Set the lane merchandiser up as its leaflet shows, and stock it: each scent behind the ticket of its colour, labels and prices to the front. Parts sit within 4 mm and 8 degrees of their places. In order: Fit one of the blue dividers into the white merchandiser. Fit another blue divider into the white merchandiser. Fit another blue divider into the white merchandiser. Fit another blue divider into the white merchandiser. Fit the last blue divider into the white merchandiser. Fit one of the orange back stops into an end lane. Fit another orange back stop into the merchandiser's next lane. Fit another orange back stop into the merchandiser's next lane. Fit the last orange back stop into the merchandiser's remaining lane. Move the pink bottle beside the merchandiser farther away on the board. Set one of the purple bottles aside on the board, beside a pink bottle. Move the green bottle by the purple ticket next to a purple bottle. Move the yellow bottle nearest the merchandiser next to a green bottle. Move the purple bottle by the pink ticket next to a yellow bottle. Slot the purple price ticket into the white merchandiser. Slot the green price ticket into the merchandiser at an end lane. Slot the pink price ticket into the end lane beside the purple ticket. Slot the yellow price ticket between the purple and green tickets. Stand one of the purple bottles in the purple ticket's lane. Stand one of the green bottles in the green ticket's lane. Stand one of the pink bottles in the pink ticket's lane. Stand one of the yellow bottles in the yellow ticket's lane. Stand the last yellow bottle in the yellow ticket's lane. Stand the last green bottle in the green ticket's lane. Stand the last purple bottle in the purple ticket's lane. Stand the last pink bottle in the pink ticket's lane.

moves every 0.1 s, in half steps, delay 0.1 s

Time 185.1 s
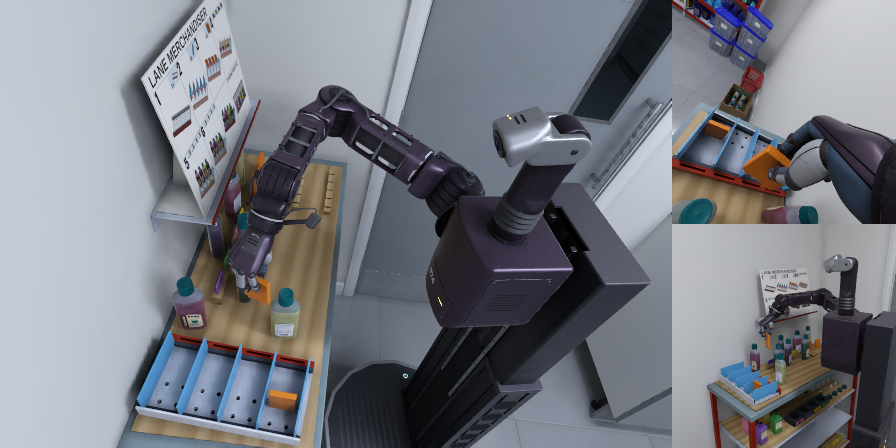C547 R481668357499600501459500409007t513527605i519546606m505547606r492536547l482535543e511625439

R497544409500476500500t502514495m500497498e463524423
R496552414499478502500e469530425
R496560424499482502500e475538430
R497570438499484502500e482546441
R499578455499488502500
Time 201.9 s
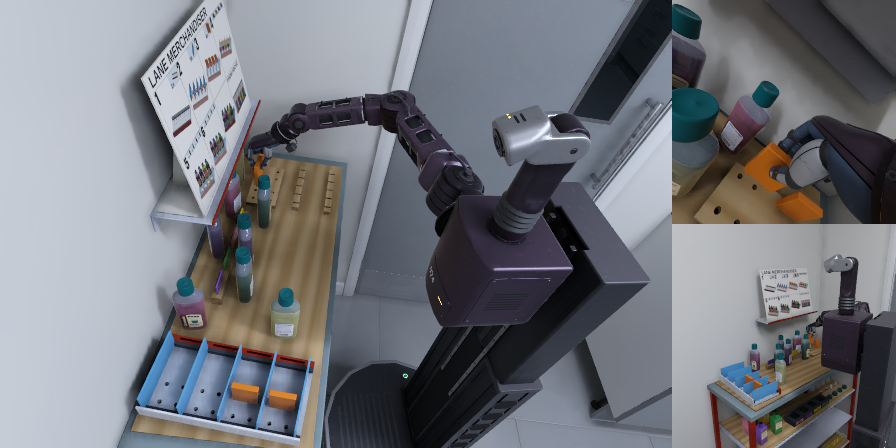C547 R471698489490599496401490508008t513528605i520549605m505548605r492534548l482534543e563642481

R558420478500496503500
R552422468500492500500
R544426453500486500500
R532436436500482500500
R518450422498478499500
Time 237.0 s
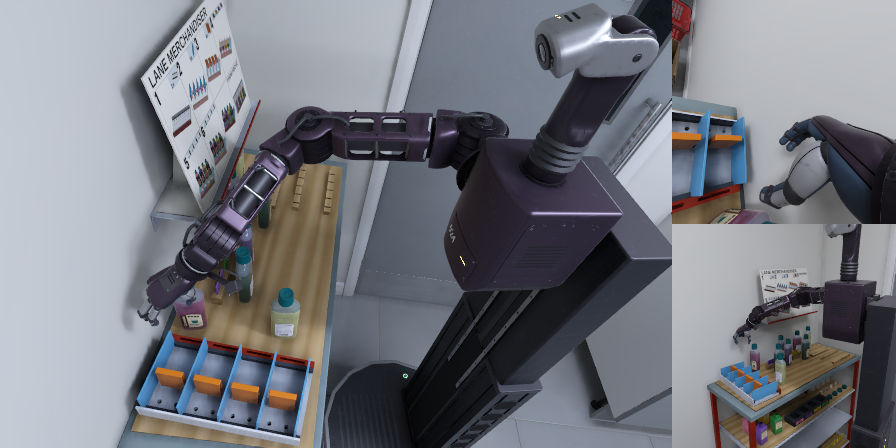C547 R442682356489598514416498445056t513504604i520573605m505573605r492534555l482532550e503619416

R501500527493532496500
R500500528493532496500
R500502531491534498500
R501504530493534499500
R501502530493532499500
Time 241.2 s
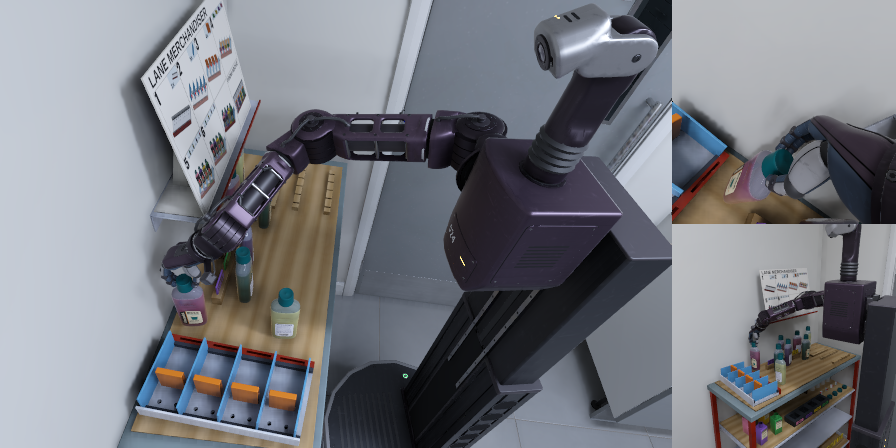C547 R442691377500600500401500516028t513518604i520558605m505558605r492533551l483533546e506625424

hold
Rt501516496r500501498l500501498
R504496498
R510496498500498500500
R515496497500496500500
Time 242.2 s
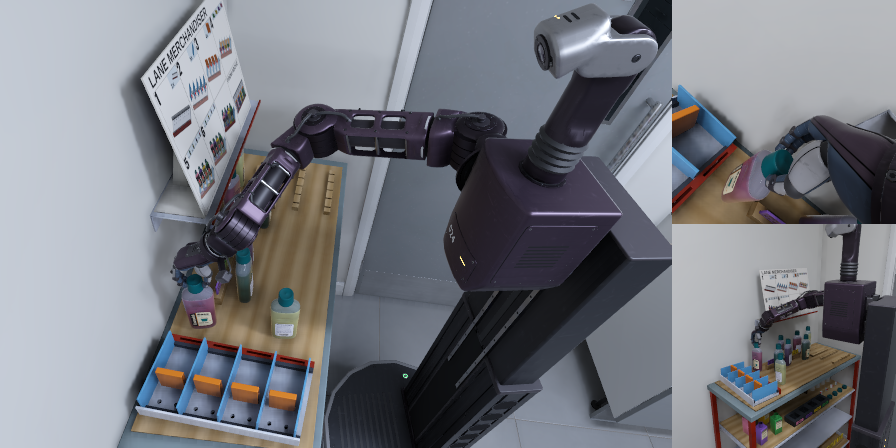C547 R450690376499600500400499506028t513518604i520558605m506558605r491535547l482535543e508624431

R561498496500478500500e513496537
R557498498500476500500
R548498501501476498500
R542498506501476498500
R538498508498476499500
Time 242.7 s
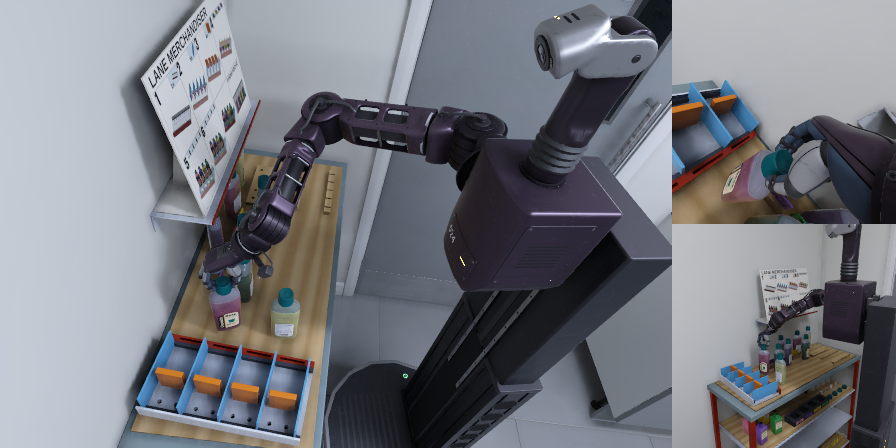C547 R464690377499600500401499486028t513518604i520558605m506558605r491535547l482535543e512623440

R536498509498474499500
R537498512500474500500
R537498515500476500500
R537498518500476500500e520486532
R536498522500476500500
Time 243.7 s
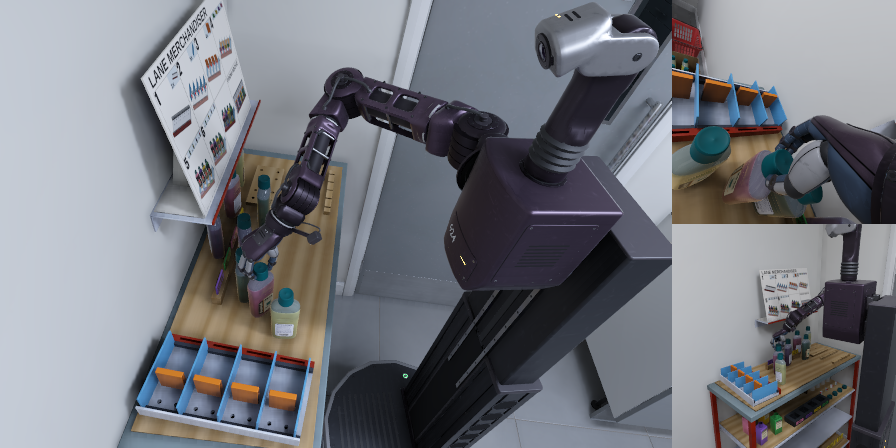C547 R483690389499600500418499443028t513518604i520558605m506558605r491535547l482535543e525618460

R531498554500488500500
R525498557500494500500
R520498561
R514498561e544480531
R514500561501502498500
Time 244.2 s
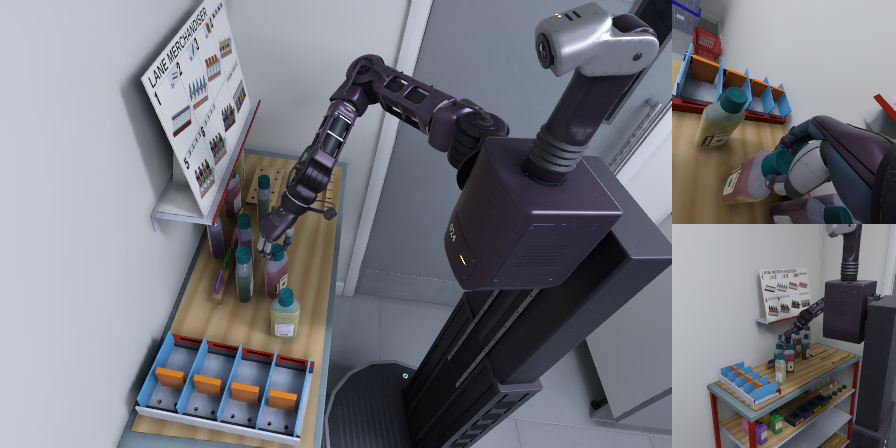C547 R489690404499600500422499437028t513518604i520558605m506558605r491535547l482535543e538614471

R514500558
R514500558500504500500
R516500560e556500526
R516498562500500500500e558504524
R516496562501498498500
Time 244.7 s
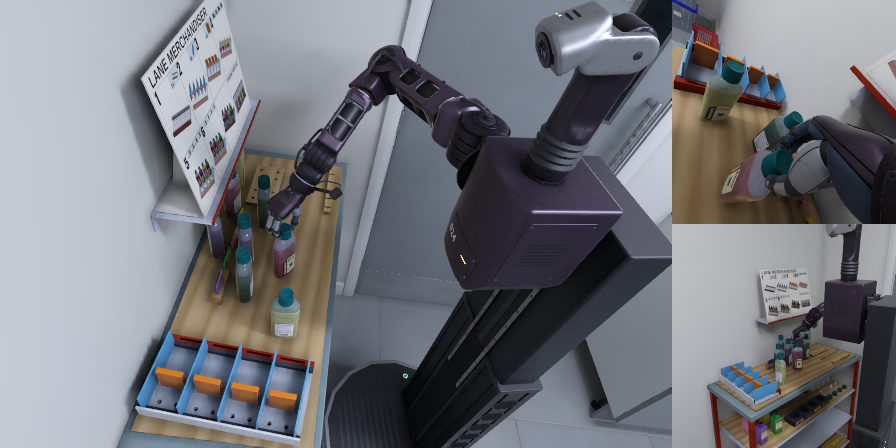C547 R493691421499600500421499439028t513518604i520558605m506558605r491535547l482535543e552613478

R511496561501494498500
R510496560500492500500
R509498562500488500500
R509498562501486498500
R509498562500484500500r500501499l500501500
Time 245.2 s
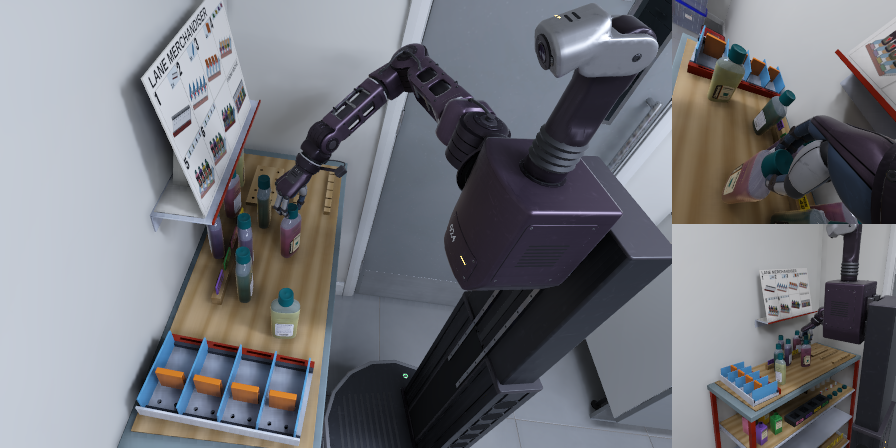C547 R495690439500600500426500433028t513518604i520558605m506558605r491535547l482535543e563612481

R510498560502484501500m499492496
R510498560502484501500
R510498560500484500500
R508498559500482500500
R508498559500484500500
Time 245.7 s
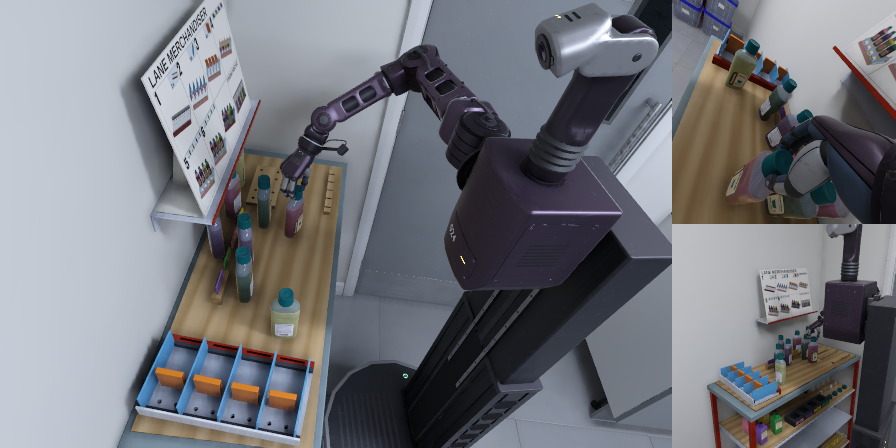C547 R498690456500600499436499423027t513518604i520558605m505558605r492536547l482536543e567612482

R509498555500486500500
R509500546502488501500
R504506532503490500500
R503510518
R502512507501498498500
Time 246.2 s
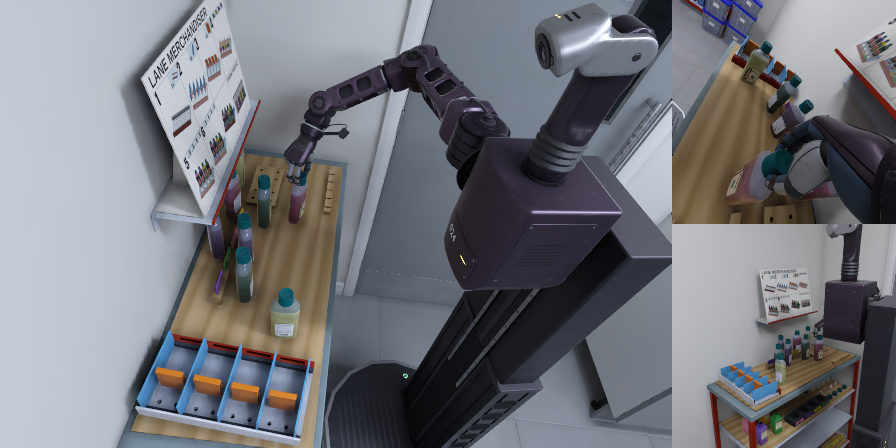C547 R499691468499600499445499416027t513518604i520558605m505558605r492536547l482536543e565612482

R502510501
R500510500
R500508497
hold
Rm500493498
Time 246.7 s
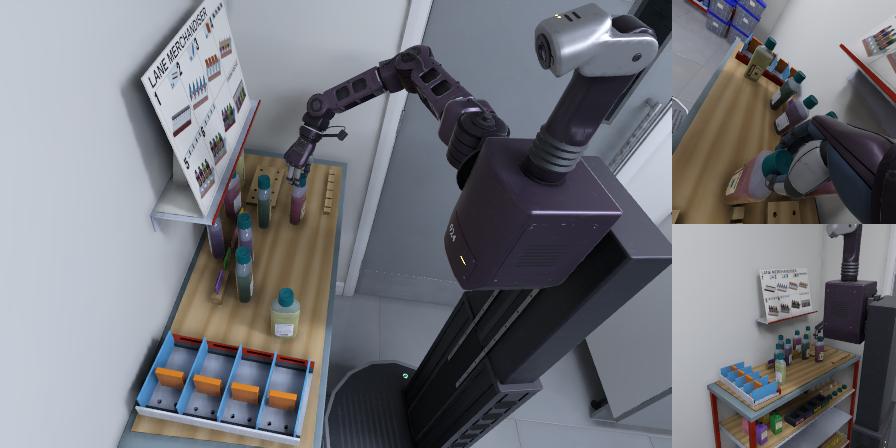C547 R499694469500600500445500416027t513518604i520557605m505558604r492536547l482536543e563613481

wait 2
R501502498t500508499i500496499m500496499
Rt500499500i500499500m500499500
Rt500498500i500502500m500502500
Rt500496500i500505500m500504500
Rt500491500i500513500m500511500r500500501l500499501
Rt500488500i500515500m500515500r500498505l501498503
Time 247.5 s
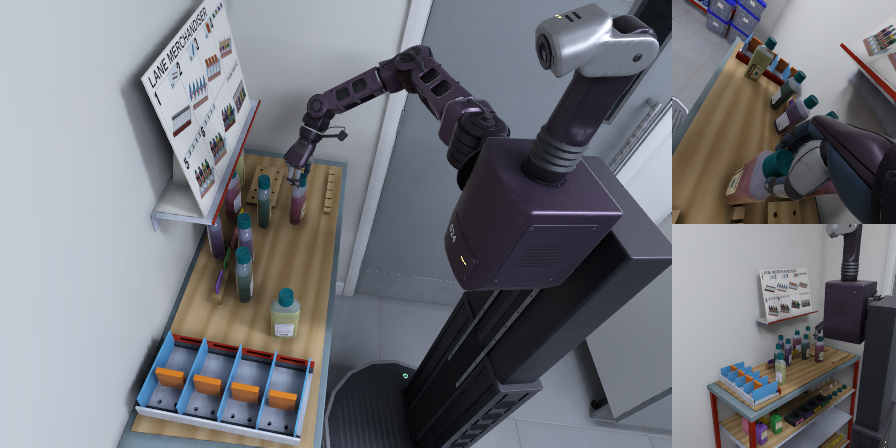C547 R499695469500600500445500416034t512514604i520561605m505561605r492536547l482536543e563613481

R500498497t500492500i500511500m501511500r500499504l501498505
Rr500498504l500499503
Rr500499504
Rr500499504l500500501
Rr500501503
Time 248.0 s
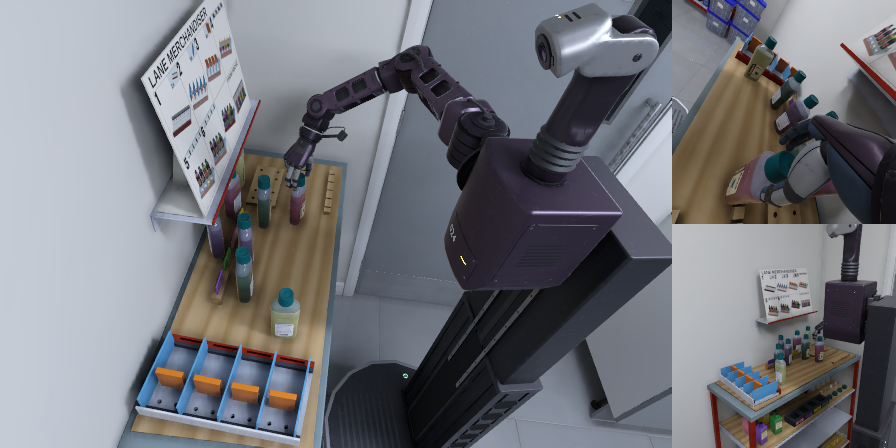C547 R499695469500600500445500416056t512505604i520574605m505573605r492533553l482533547e563613481

Rr500500501l500500501
Rr500500501l500500501
Rl500500501
Rl500499502
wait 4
R498492496
R498484496
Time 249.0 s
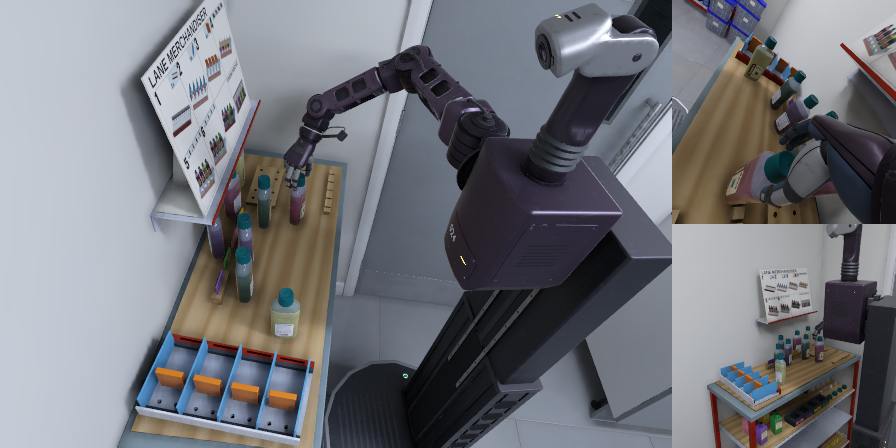C547 R499694469500600500445500416056t512505604i520574605m505573605r492533556l482532550e563613481

R501472496
R501460493
R492458475500502500500
R483466455500506500500
R471480432500508500500
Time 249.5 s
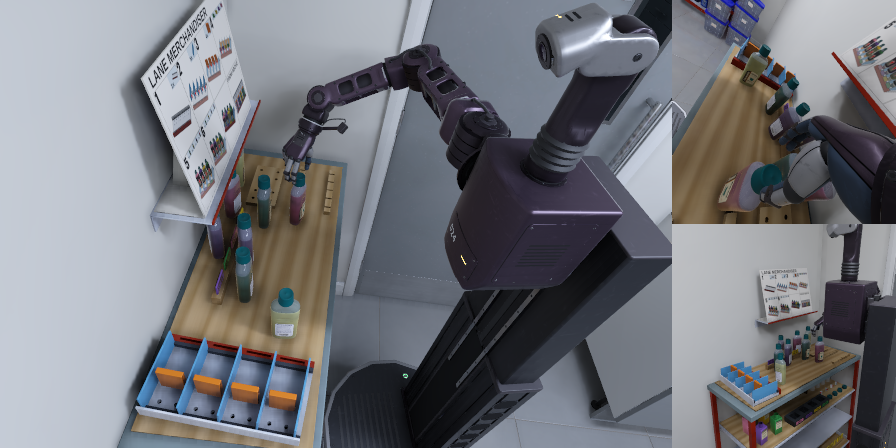C547 R497685464500600500444500417056t512505604i520574605m505573605r492533556l482532550e567612482

R462492417500510500500
R460500410500512500500
R462502408499512502500
R463500410499512502500
R462498408500512500500
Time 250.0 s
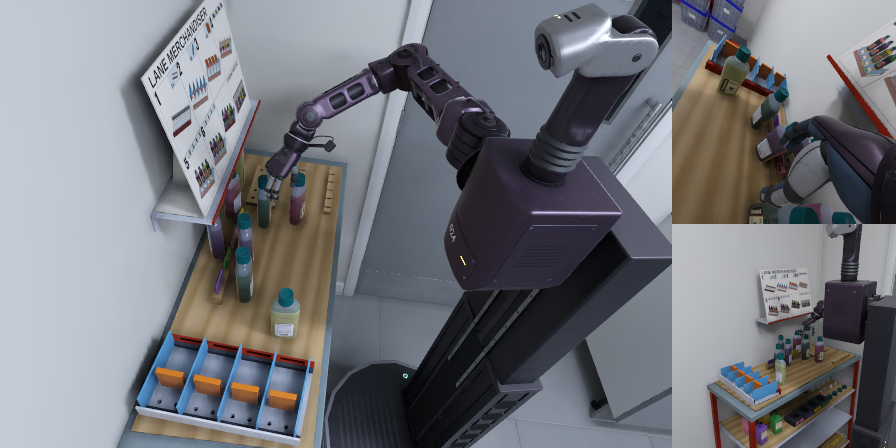C547 R487685442500600500435500424056t512505604i520574605m506573605r492533556l482532550e556612479

R460496410500512500500e435490478
R460498410500512500500
R457502417499512502500
R457510433499510502500
R459522471500508500500
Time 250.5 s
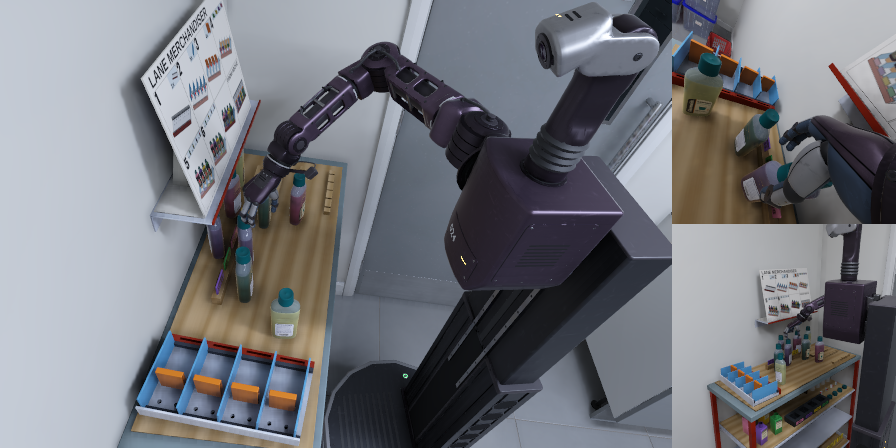C547 R476686420500600500428500430056t512505604i520574605m506573605r492533556l482532550e538610471

R462530508500504500500
R472528524
R481520523
R486514517
R489514514
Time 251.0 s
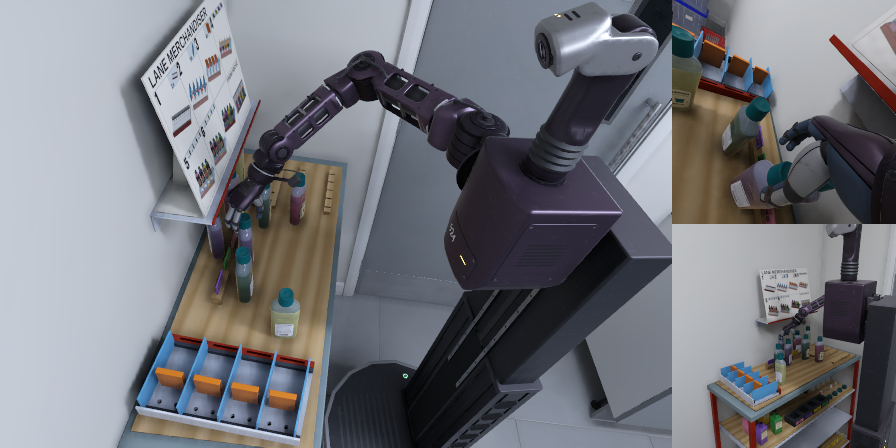C547 R468692424500600500427500432056t512505604i520574605m506573605r492533556l482532550e534614468

R491512511
R492510509
hold
hold
hold
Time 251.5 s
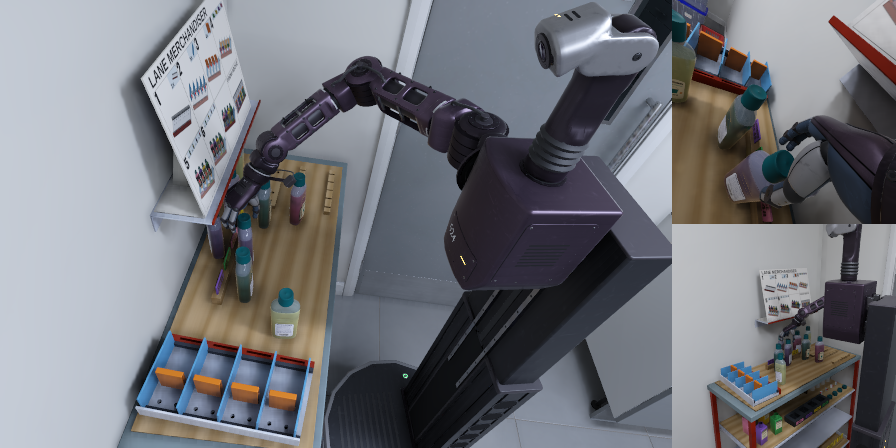C547 R466695426500600500427500432056t512505604i520574605m506573605r492533556l482532550e533616467

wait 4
Rt500505500i500495500m500495500
hold
Rt500505500m500495500
Rt500504500i500495500m500495500
Rt500504500i500495500m500495500
Rt500504500i500495500m500495500
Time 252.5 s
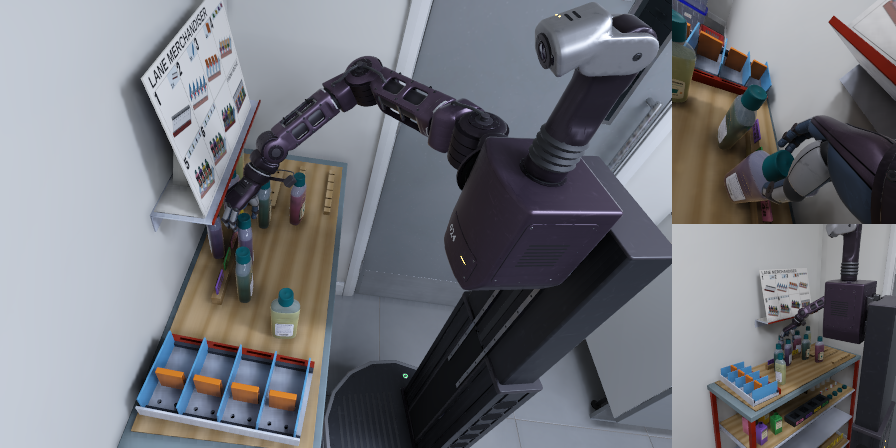C547 R466695427500600500427500432044t512511605i520567605m505567605r492533556l482532550e533616467

Rt500504500i500495500m500496500
Rt500504500i500495500m500496500
Rt500504500i500494500m500496500
Rt500504500i500494500m500496500
Rt500505500i500494500m500496500
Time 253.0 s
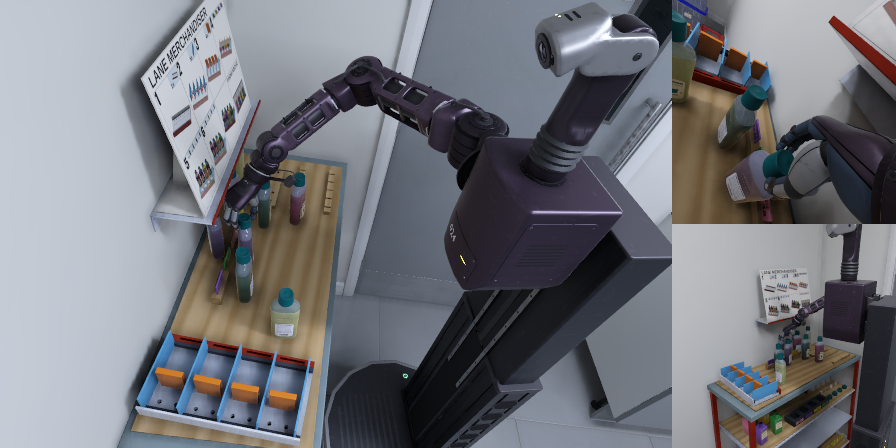C547 R466695427500600500427500432031t512516605i520559605m505560605r492533556l482532550e533616467

Rt501500500i500496500m500496500
Rt501506499i499497499m500499500
Rt501512498i499496499m500497499r500500498l501501498
Rt501518496i499494498m500495498
Ri499493498r500500497
Rt501517496i499491497m499492497l500500498
Rr500500498
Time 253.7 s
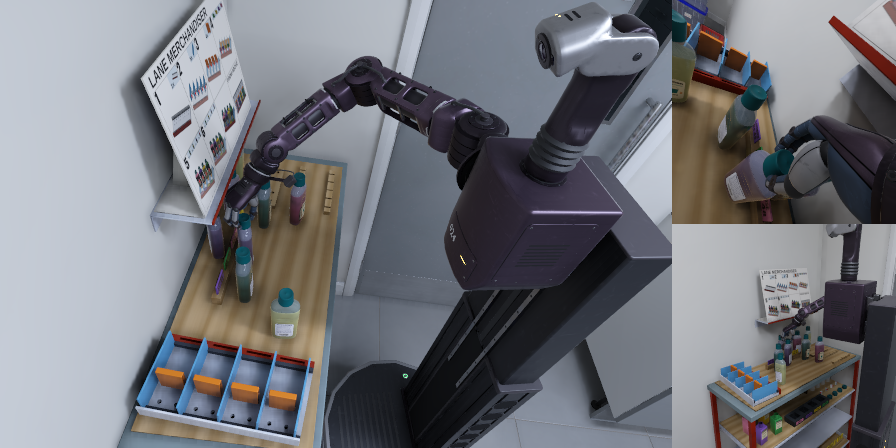C547 R466695427500600500427500432027t512518604i520557605m505559605r492533553l482533547e533616467

R501494498r500500498l500500498
R501490498
R501486498i498491498r500500498l500501498
R504482498500502500500
R508478499500506500500r500500498l500501498
R517478504500510500500
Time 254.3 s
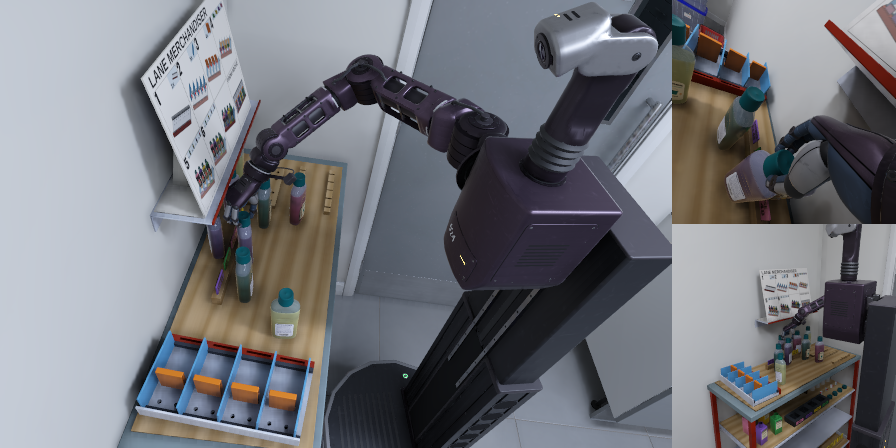C547 R466692427500600500426500433027t512518604i520557605m505558605r492533550l482534545e534614468

R525488510500516500500
R534496512500522500500r500501499l500501499
R538498513500524500500
R538498511500524500500
R536498509500526500500
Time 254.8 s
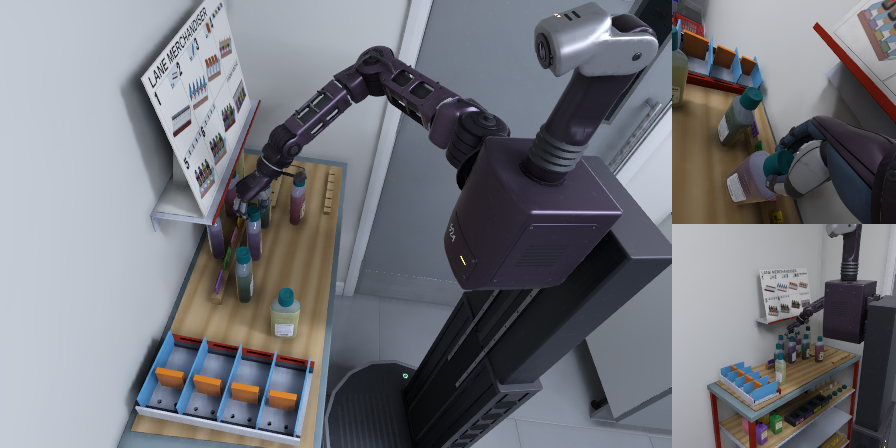C547 R474690430500600500416500446027t512518604i520557605m504558605r492534548l482535543e542612473

R535498511500526500500r500501499
R533496514500526500500
R530496514500526500500
R528498516500526500500
R527498517500526500500
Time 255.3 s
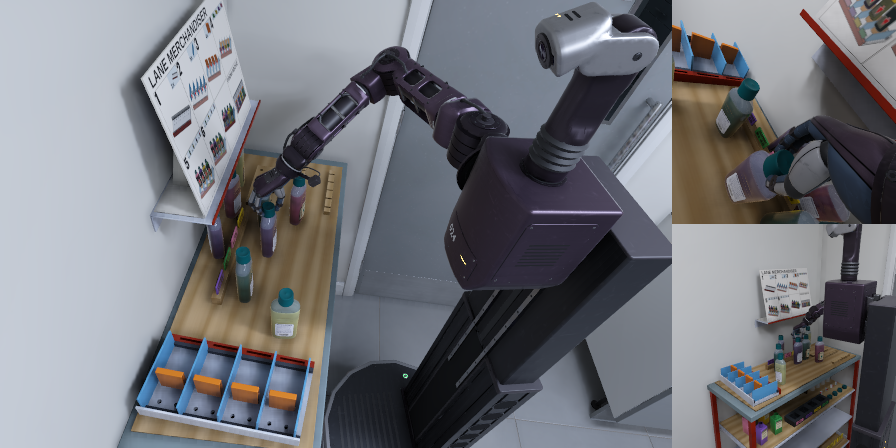C547 R482690434499600500405499468027t512518604i520557605m504558605r492535547l482536543e552614478

R524498518500526500500r499501499
R522498518501526498500
R522496518501526498500
R522496518500526500500
R522498518502526501500
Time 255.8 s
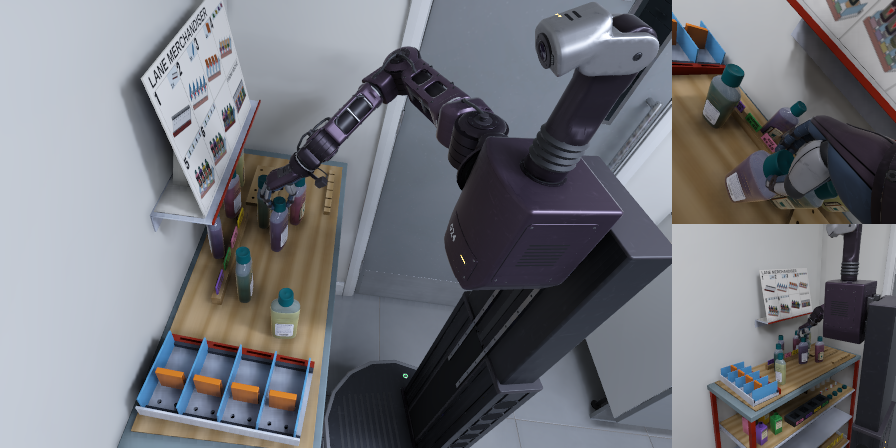C547 R488690440500600500400500492027t512518604i520557605m504558605r491536547l482536543e558614480

R522498518502526501500
R522498518500526500500
R522498518500526500500
R523498519501526498500
R523498516501524498500
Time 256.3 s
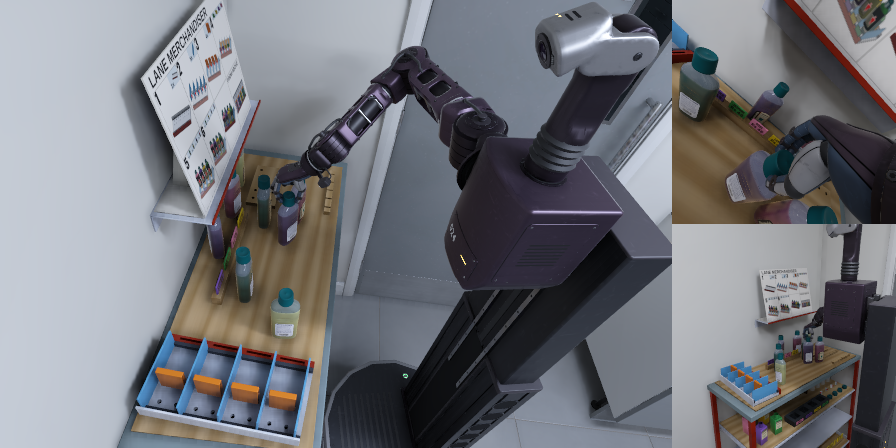C547 R494690446499600500401499516027t512518604i520557605m504558605r491536547l482536543e562613481

R520498514500520500500
R514502511500516500500
R511508506500512500500
R506512502501508498500
R503514500
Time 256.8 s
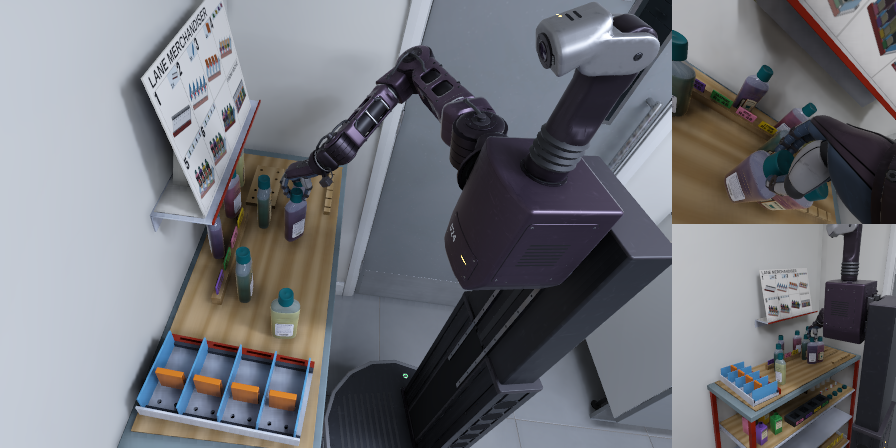C547 R498691449499600500405499532027t512518604i520557605m504558605r491536547l482536543e563613481

R501512498
R501510498
R500506497
R500502497
hold
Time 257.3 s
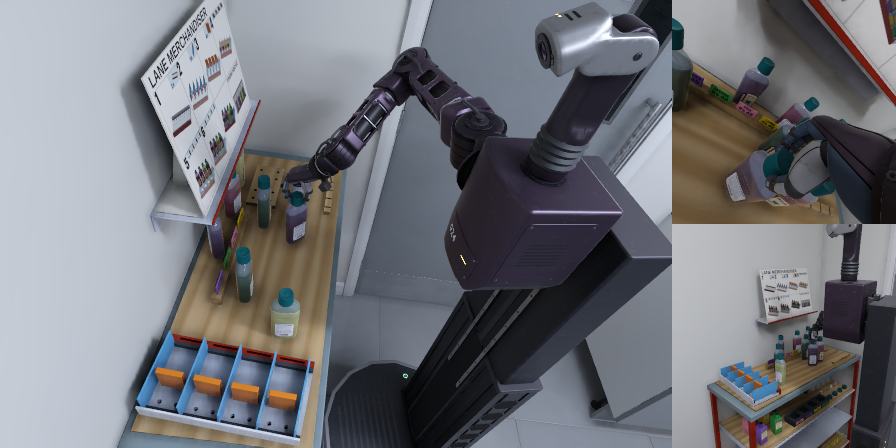C547 R498694449500600500405500533027t512518604i520557605m504558605r491536547l482536543e562614481

hold
Rt500516497m501492498
hold
hold
R500498497
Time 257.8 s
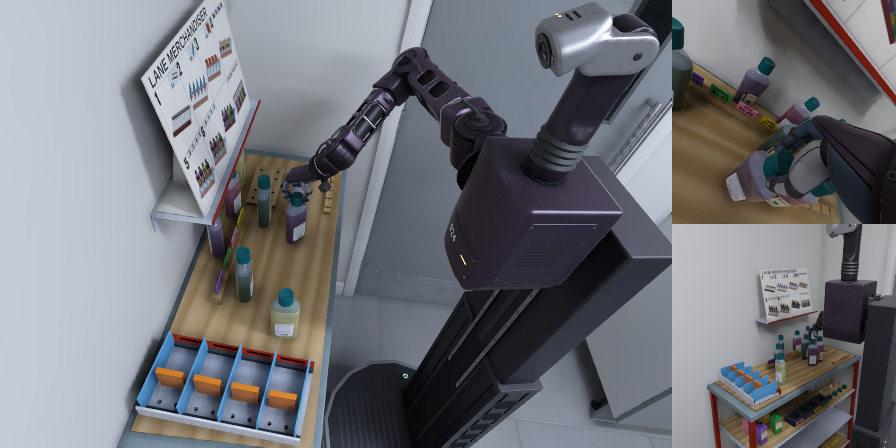C547 R498694449500600500405500533027t511517605i520556605m506558605r491536547l482536543e562614481

hold
hold
hold
R501500498t501509499i499496499m500496499
Rt501500500i500500501m500499500
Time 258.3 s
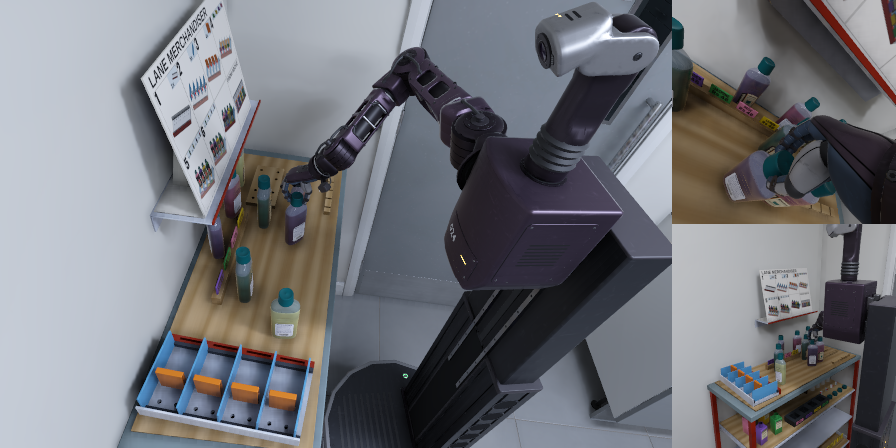C547 R498694449500600500405500533028t511517605i520556605m506558605r491536547l482536543e562614481

Rt500498500i500502500m500502500
Rt500496500i500504500m500504500
Rt500491499i500512499m500511499r500500501l500500501
Rt501487499i500518499m500515500r501497503l501498504
Rt501492500i500513500m500511500r500498505l500499503
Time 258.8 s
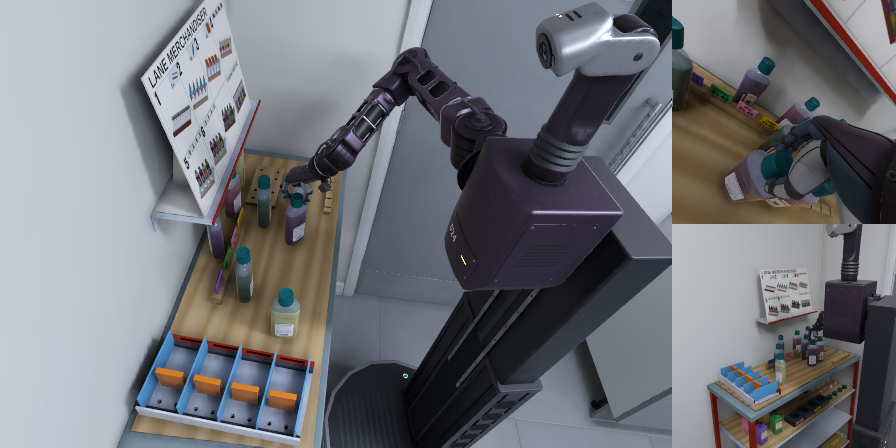C547 R498694449500600500405500533042t511510605i520564606m506566605r491536547l482536543e562614481

Ri500506500r500499503l501498504
Rr500500502l500500503
Rr500501503l500500501
Rl500500501
Rr500500503l500500501
